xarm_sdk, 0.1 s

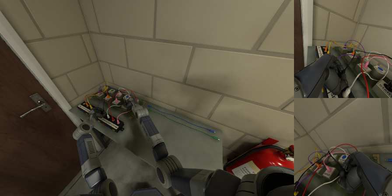R 684 119 84, 39 81 -45, 91 -42 3, 1, tips 18 35 106, 19 57 107, 6 45 65, -10 42 58, -22 42 52. L 629 272 64, 64 -52 -57, -70 -70 -13, 2, tips 18 -34 106, 19 -56 107, 7 -45 64, -10 -42 57, -22 -41 52. Base. Camera 118 -6 624, 75 -6 -66, -8 -100 0
right.set_servo_cartesian([684.5, 119.2, 84.3, 176.3, -63.3, 68.6])
right.set_gripper_position(13)
right.move_thumb(18.3, 34.6, 106.5)
right.move_index(18.9, 57.3, 107.3)
right.move_middle(6.4, 44.7, 64.9)
right.move_ring(-9.9, 41.8, 57.6)
right.move_little(-21.7, 41.5, 52.3)
left.set_servo_cartesian([629.3, 272.4, 63.5, -166.7, -54.5, -55.6])
left.set_gripper_position(15)
left.move_thumb(17.6, -33.9, 106.4)
left.move_index(18.6, -56.4, 107.4)
left.move_middle(6.6, -44.9, 64.0)
left.move_ring(-10.0, -42.3, 57.2)
left.move_little(-21.8, -41.5, 51.7)
base.move(0.0, 0.0, 0.0)

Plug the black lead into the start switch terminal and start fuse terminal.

right.set_servo_cartesian([684.5, 119.2, 83.6, 176.5, -63.3, 68.5])
right.set_gripper_position(0)
right.move_thumb(18.3, 37.1, 105.1)
right.move_index(19.5, 53.6, 105.4)
right.move_middle(6.4, 44.5, 65.1)
right.move_ring(-10.1, 41.3, 58.0)
right.move_little(-21.5, 41.5, 52.2)
left.set_servo_cartesian([629.4, 273.2, 61.6, -166.6, -54.5, -55.6])
left.set_gripper_position(0)
left.move_thumb(18.0, -37.8, 104.6)
left.move_index(19.5, -53.3, 106.0)
left.move_middle(6.6, -45.0, 64.1)
left.move_ring(-10.1, -42.5, 57.2)
left.move_little(-21.4, -41.5, 51.6)
base.move(-0.1, 0.1, 0.0)
